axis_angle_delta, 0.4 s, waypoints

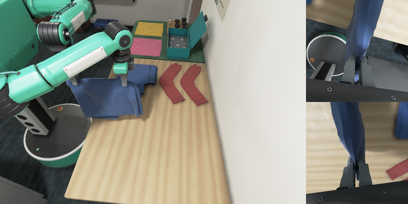R 714 -192 306, 0 1 -100, -10 100 1, 7. L 511 -211 307, 0 0 -100, 9 -100 0, 8. Base. Camera 867 -693 804, -4 63 -77, 100 9 3

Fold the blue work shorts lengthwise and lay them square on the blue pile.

right position: -0.1 0.1 0.2; rotation: 0.01 -1.00 0.04 0.2; gripper: 0.4
left position: -0.2 0.1 0.2; rotation: -1.00 0.04 0.03 0.1; gripper: 0.5
base: 0.0 0.0 0.0
